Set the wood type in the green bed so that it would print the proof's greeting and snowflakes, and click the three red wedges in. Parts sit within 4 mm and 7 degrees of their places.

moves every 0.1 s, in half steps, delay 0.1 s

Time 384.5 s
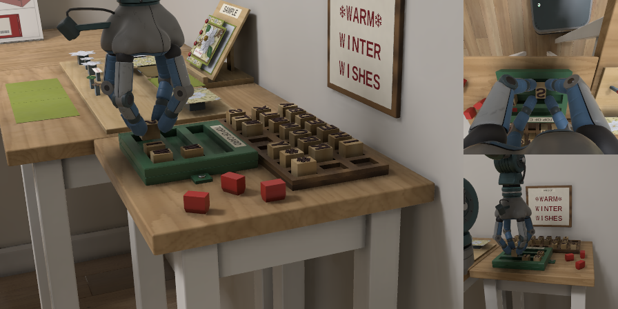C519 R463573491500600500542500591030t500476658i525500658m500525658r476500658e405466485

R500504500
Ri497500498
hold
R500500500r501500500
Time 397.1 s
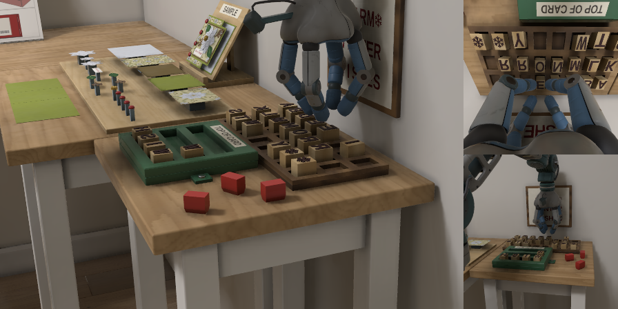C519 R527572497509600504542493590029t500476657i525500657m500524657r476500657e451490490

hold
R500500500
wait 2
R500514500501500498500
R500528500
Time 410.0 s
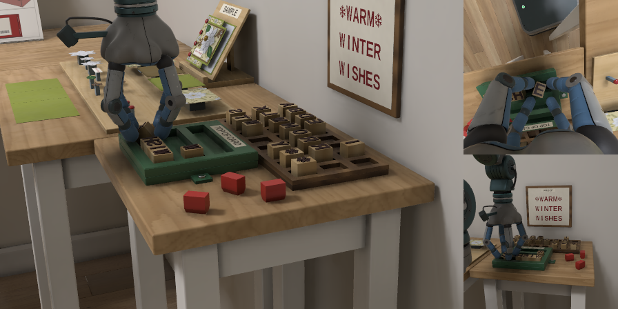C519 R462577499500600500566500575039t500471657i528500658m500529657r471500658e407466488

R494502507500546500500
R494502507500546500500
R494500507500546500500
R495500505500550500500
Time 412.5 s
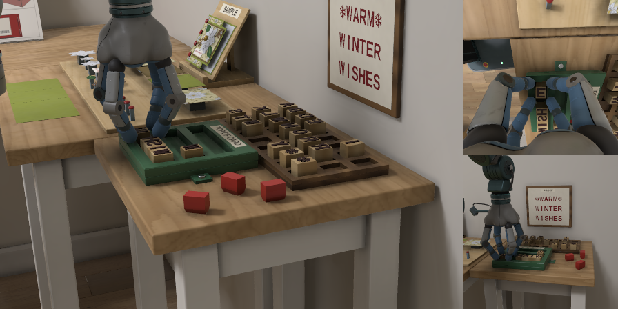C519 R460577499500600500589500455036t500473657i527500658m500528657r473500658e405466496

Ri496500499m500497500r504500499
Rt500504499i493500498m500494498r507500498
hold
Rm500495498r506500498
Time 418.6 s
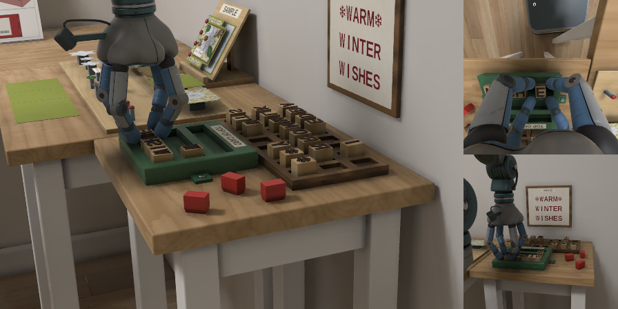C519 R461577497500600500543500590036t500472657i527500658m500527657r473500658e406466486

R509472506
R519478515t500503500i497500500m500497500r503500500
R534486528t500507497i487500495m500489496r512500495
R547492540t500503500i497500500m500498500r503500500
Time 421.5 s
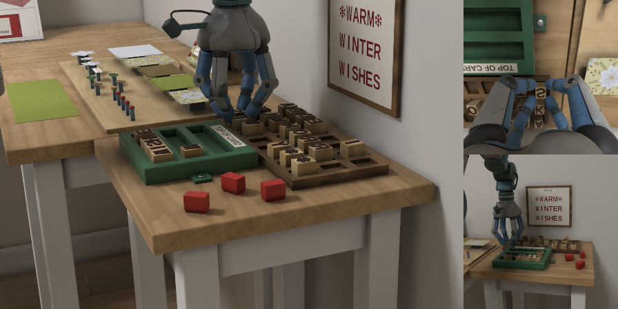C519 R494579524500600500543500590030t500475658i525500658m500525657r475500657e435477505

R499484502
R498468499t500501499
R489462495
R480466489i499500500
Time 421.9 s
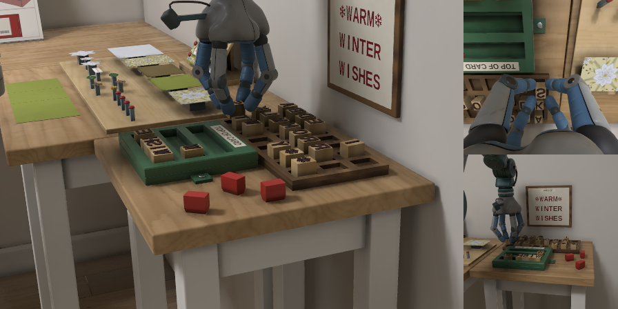C519 R493574523500600500543500590030t500475657i525500658m500525658r475500657e432475504

R464478478
R448490470
R436496462i498500500
R428498458m500499500
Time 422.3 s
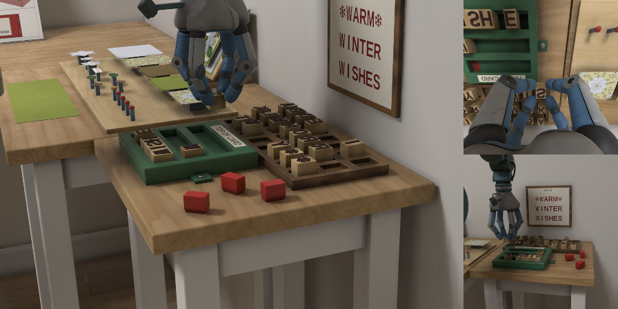C519 R483570517501600500543500590030t500476657i525500658m500525658r475500657e422470498

R424498457i498500499
R424500457e438484461
R432500461
R441500464499498502500t500501500
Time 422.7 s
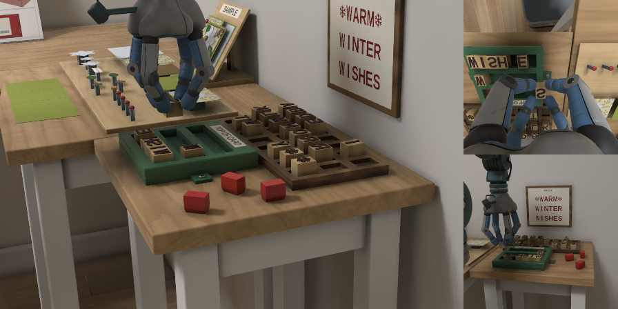C519 R467570508501600500543499590030t500476657i525500658m500525658r475500657e408466490

R453504473
R464510480r501500500
R480514489
R491516494m500499499
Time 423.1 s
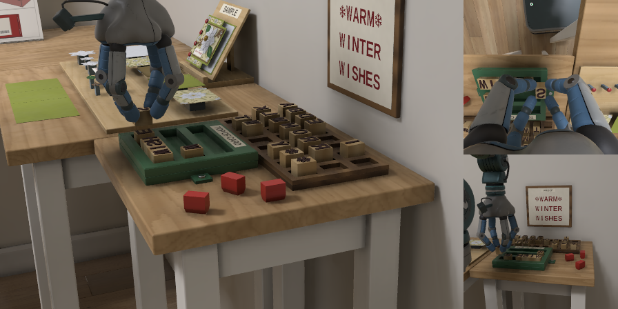C519 R459572503500600500542500591030t500476657i525500658m500525658r475500658e402465487

R499512498i498500499
R500508500
hold
hold
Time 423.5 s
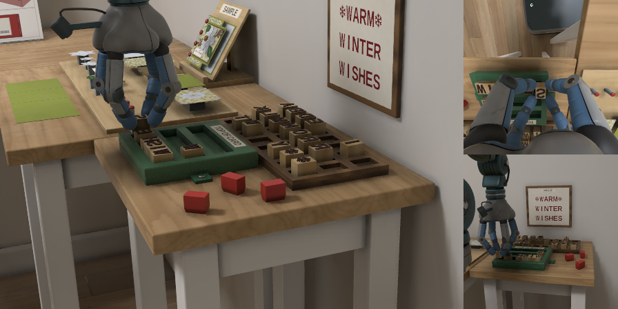C519 R459574503500600500542500591030t500476657i524500657m500524657r475500658e403465487

hold
R502500492t500501500m500499500
R506500485r502500499
R508500477500498500500
R509500473
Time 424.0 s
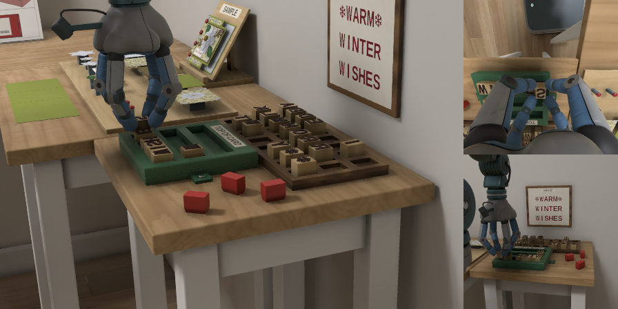C519 R459574501500600500541500591030t500476658i524500657m500525657r475500658e404466486

R508498479
R506498487
hold
R499498502i498500500
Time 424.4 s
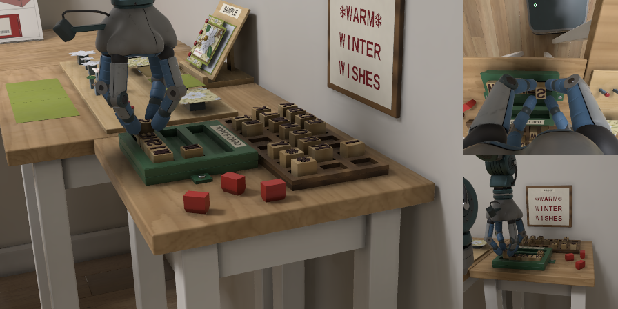C519 R461574497500600500541500591030t500476658i524500657m500524657r476500657e404466485

R494498513
R492498523
R493504519
R497508512m500498500
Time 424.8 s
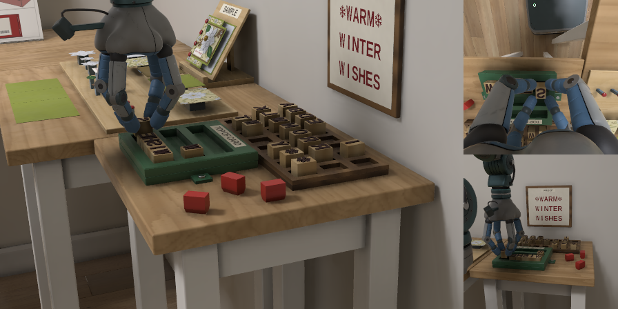C519 R460574500500600500541500591030t500476658i525500658m500525657r476500657e404465486

R499510504t500501499
R500510500i497500499
R500508500
R500506500
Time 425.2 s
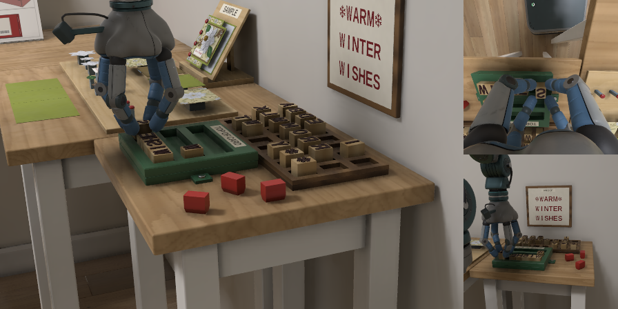C519 R459576501500600500541500591029t500476657i524500658m500524658r476500657e405466487

R500504500r501500500
Rm500499499
Rt500501500i497500498
hold
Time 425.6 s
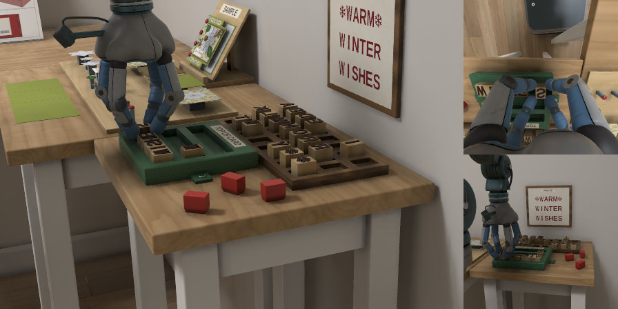C519 R459577501500600500541500591030t500476657i524500658m500524658r475500658e406466487

hold
Ri498500499
Rt500498500i502500499m500502499r498500499
Rt500497500m500503499
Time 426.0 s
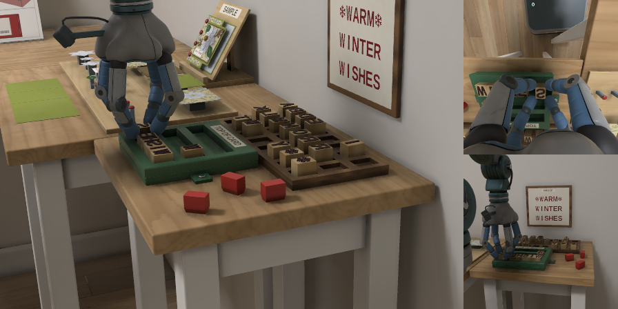C519 R459577501500600500541500591030t500476657i524500657m500524657r475500658e406466487

Ri503500499r497500499
Rt500498500i502500501m500502501r498500500
Rm500501501
Ri501500501
hold
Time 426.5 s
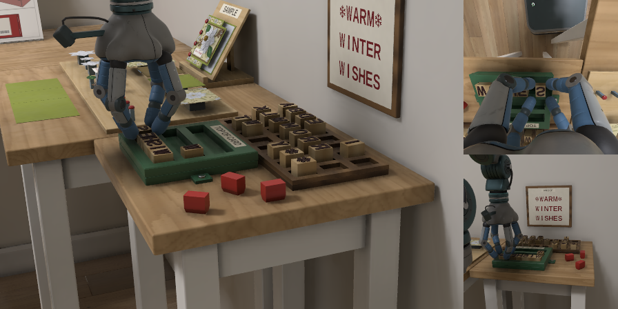C519 R459577501500600500541500591036t500472658i527500657m500528657r472500657e406466487

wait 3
R500486500
R502474499
R518472494
R538478489501502498500t500504500i497500500m500497500r503500500
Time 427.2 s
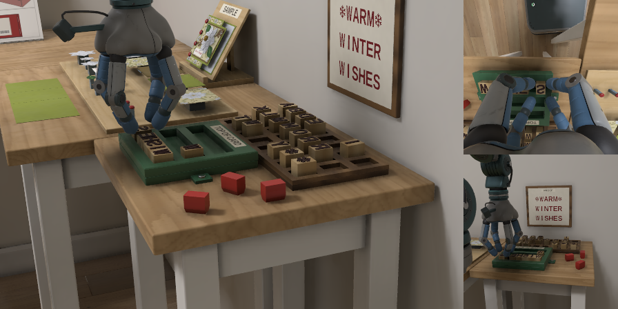C519 R460573501500600500541500591036t500472658i527500657m500527657r472500657e404466486

R558488482t500508497i488500495m500488495r512500496
R574494478501500498500t500503500i497500500m500497500r503500500
R592498475501500496500t500509496i486500494m500485494r514500494
R601500471t500498501i504500502m500503502r497500502
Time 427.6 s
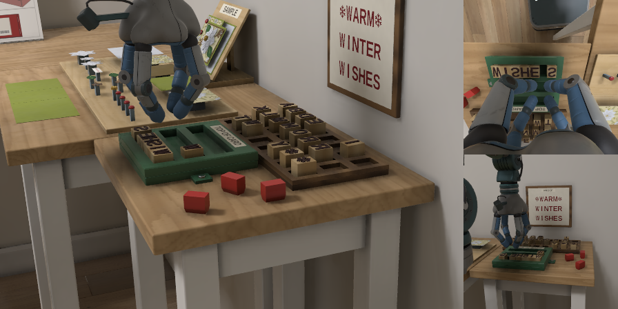C519 R474571497501600501541499591025t500477656i521500655m500521656r479500656e415467486

R603500470t500498501i504500502m500504502r496500502
R605500470501502496500
R605500470
R605500470
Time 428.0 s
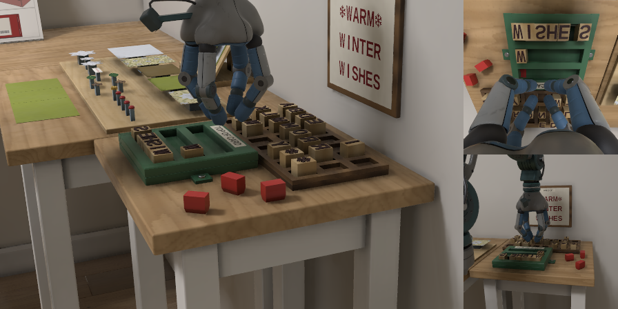C519 R497570491502600501542498591028t500476657i523500657m500523657r477500657e433475485

R605500470499500496500
R605500472500502494500
R596498474
R583500476501500496500
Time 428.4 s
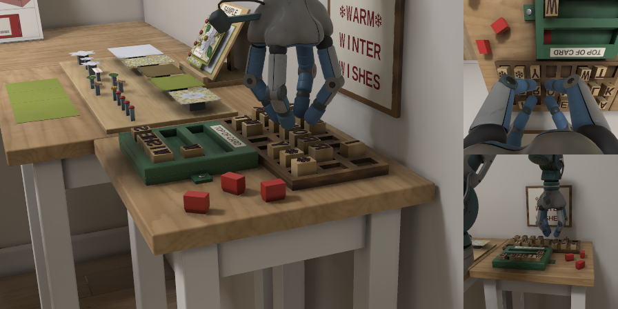C519 R519570484504600501543497590029t500476657i524500657m500524657r476500657e449488483

R562502483
R542502489
R524502496
R513504497
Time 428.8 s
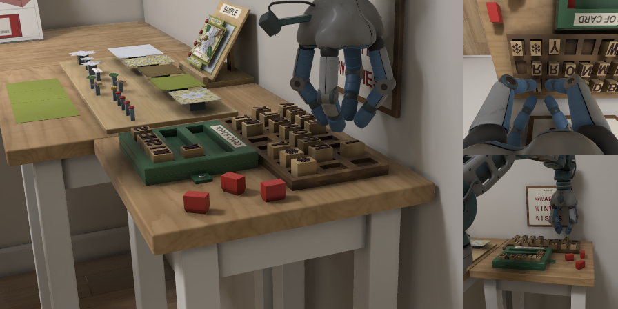C519 R531571481505600502543496590029t500476657i524500657m500524657r476500657e457498482

hold
hold
R502500501
hold
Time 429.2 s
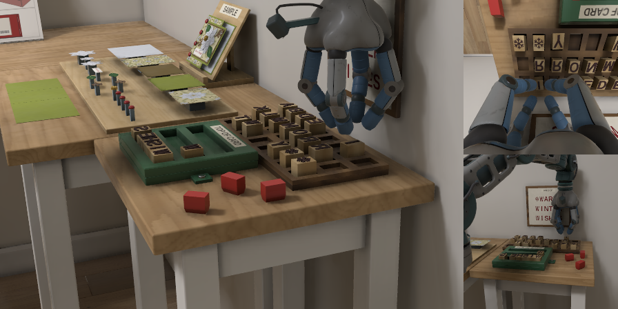C519 R532571481505600502543496590029t500476657i524500657m500524657r476500657e457499482

hold
hold
R501506496501490496500
R502514492502482494500
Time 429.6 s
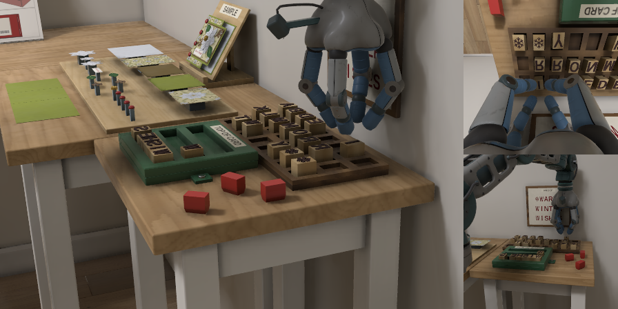C519 R533572480507600502540495592029t500476657i524500657m500524657r476500657e457499482

R502518494501486496500
R502518501
R499520502
R501522498
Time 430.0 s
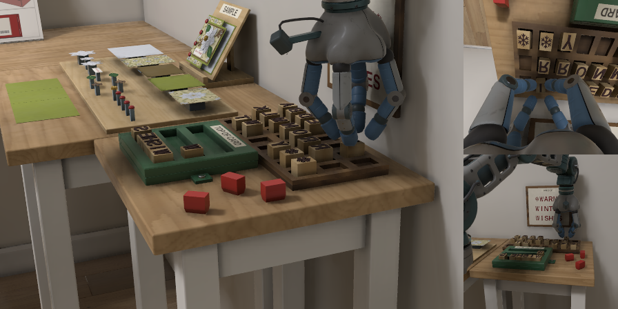C519 R533576480508600503534494594029t500476657i524500657m500524657r476500657e457499481

R501520498
R500514500
R500508500
hold
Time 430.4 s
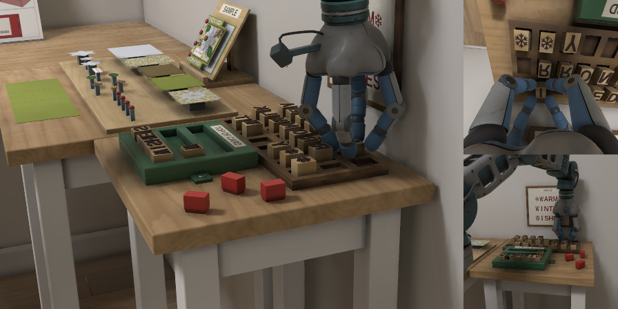C519 R533579480508600503534494594030t500475657i525500658m500524658r476500657e457500481

hold
hold
R500484500i498500500
R498466499
R489460501500502500500
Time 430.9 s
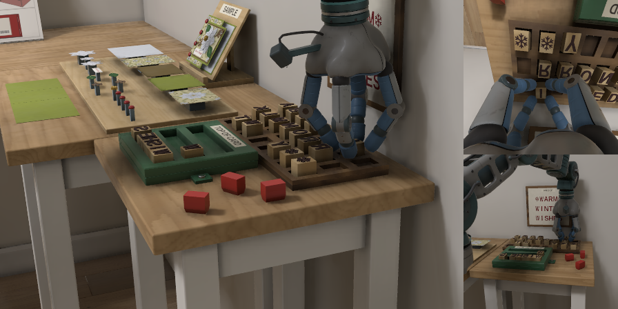C519 R533577480508600503534494594030t500475657i525500658m500525658r476500657e457499481

R476466504i498500499
R455476507500502500500
R430486508500504500500
R413494510500504500500t500501500i498500499
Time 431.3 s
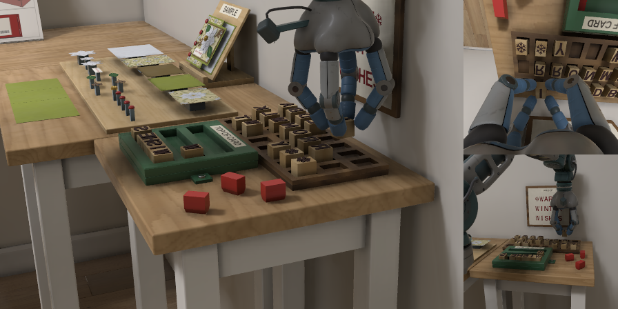C519 R526571480508600503536494593030t500475657i525500658m500525658r475500657e448487481

R403498514500504500500
R397500512499504502500
R396500512499504502500
R397502512i498500499e424460496
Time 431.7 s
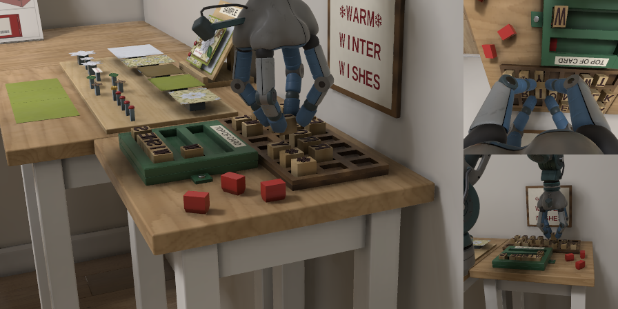C519 R505570483510600502539494592030t500475658i525500658m500525658r475500658e431474482

R399502513501504504500e425468495
R408506511r501500500e433474497
R420508512499502502500
R438512508499502502500
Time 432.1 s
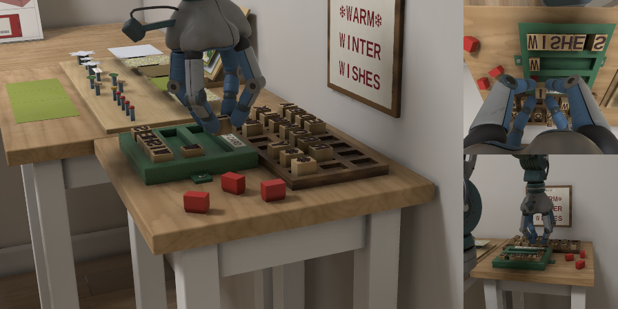C519 R484571485509600502541494591030t500475658i524500657m500525658r475500658e415468481

R457512505
R477514502
R489512501
R496508501
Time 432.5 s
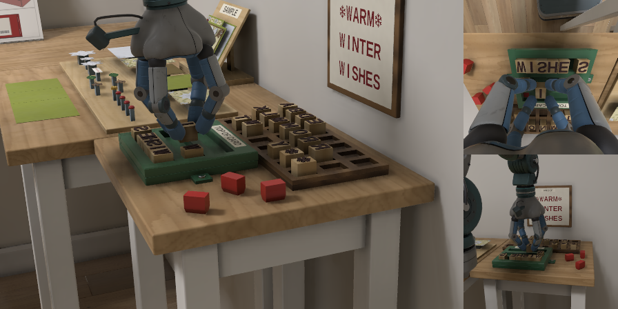C519 R476574486509600502542494591030t500475658i524500657m500525658r475500658e412467481

R498504501
hold
R500500500t500502499i497500499
hold
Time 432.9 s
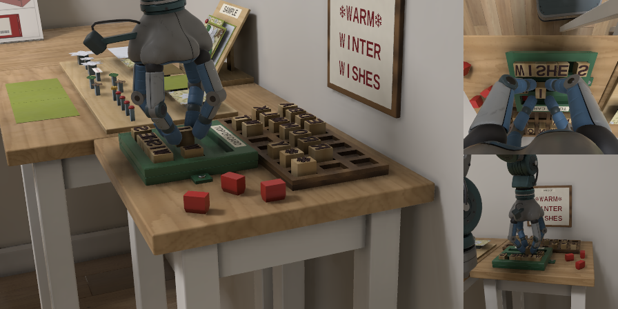C519 R476574486509600502542494591030t500475658i524500657m500525658r475500658e412467481

Rr502500499
hold
hold
R501502498
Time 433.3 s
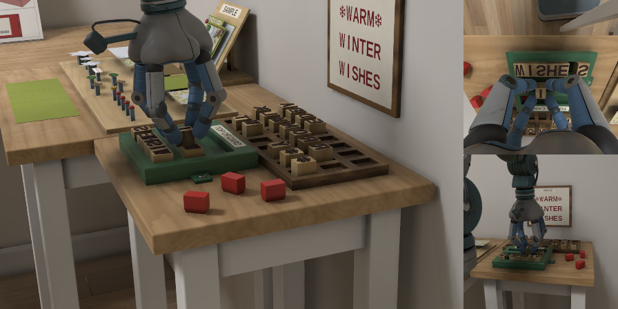C519 R476574486509600502542494591030t500476657i524500657m500525658r476500657e412467481

R501506498500498500500
R501508498t500501500
R500508500
R500508500
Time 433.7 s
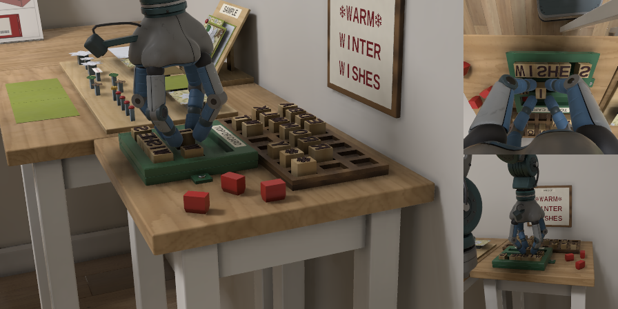C519 R476576486509600502541494591030t500476657i524500657m500525658r476500657e413467481

R500506500
Rm500499499
R499502502
hold
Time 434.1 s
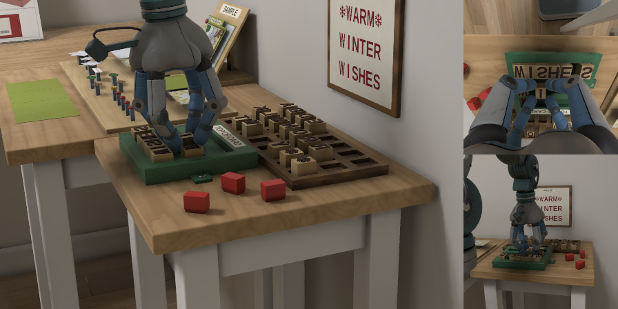C519 R476577486509600502541494591030t500476658i524500657m500525657r476500657e414467481

R500500500i497500500
Rm500499500
Rt500497499i501500500m500503500r497500499
Ri502500499
